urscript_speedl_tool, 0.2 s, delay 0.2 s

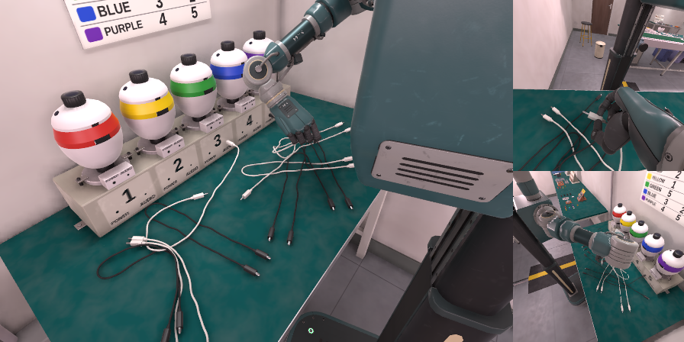R 131 410 642, 40 89 20, 46 -1 -89, 0, tips 17 36 106, 19 56 108, 6 45 62, -10 43 56, -22 42 51. Base. Camera 538, -2 62 78, 100 3 0

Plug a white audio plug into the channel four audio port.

speedl(in_tool([0.039, -0.117, 0.070, 0.60, -0.02, -1.20]), a=5)
rq_move(255)
set_thumb([0.000, 0.000, 0.000])
set_index([0.000, 0.000, 0.000])
set_middle([0.000, 0.000, 0.000])
set_ring([0.000, 0.000, 0.000])
set_little([0.000, 0.000, 0.000])
set_base([0.000, 0.000, 0.00])
